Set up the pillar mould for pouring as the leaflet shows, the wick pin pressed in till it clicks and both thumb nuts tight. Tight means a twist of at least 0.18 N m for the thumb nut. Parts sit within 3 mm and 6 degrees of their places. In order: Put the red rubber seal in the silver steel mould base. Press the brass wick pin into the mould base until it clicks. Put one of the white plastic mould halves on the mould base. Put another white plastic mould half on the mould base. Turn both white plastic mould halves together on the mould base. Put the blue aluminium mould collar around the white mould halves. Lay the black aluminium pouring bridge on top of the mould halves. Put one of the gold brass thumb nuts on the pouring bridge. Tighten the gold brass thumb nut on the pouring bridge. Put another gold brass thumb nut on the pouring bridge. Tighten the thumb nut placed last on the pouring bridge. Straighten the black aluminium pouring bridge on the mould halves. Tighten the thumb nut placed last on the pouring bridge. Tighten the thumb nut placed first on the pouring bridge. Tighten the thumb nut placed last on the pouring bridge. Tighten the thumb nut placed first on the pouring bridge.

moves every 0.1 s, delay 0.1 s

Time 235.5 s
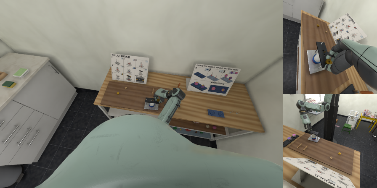C559 R543708362500600500434500575018t520537648i531575650m508574650r487552568e518662272

R500501499
R500501499
R500502499
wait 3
R500502499500504500500
R500502499500508500500
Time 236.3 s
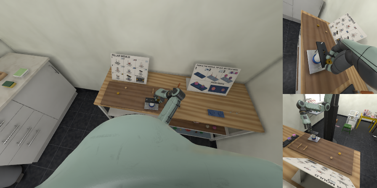C559 R543709362500600500435500576018t520537649i531575650m508574650r487552568e518662272

R500501499500513500500
R499502499499518500500
R499502499499520500500
R500501499500520500500
R500501499500520500500
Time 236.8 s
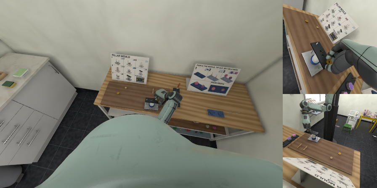C559 R543709362500600500460500591018t518537649i531575650m508575650r487552568e514664266

R500501499500520499500
R500501499500520499500
R500501499500520500500
R500501499500520500500
R500501499500520499500
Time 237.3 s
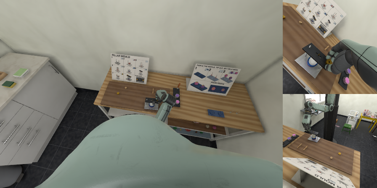C559 R543709362499600500497500600018t518537649i531575650m508575650r487552568e508665258

R499501499500520499500
R499501499500519500500t503515496
R500501499500515500500
R500501499500510500500
R500500499500505500500
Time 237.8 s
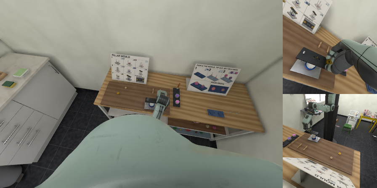C559 R543709362500600500529500596018t519538649i531575650m508575650r487552568e504666254

hold
hold
R499501499500505500500
R499501499500510500500
R499501499499515500500
